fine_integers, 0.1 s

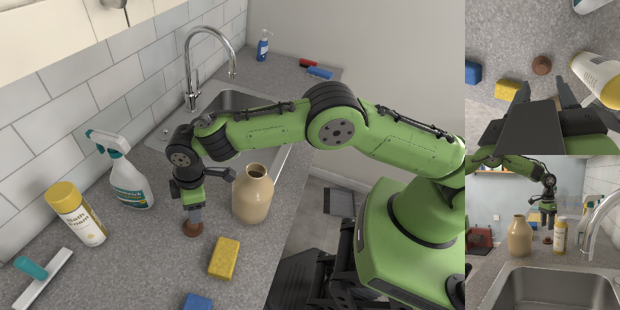R 533 201 100, 1 1 -100, 65 -76 0, 54. Camera 318 470 656, 27 -63 -73, -90 -43 4
53329,20098,9971,-29436,-10923,-212,5370

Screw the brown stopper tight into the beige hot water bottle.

53220,20056,7923,-29318,-11201,48,5370
